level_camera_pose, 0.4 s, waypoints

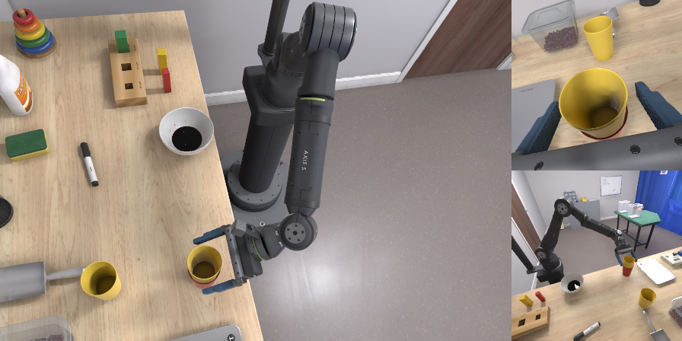R -2 846 212, -84 50 -21, -25 0 97, 100. Camera 1867, 12 88 47, 99 -13 0
R500711303416550479475500597100

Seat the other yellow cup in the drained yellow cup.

R500701303
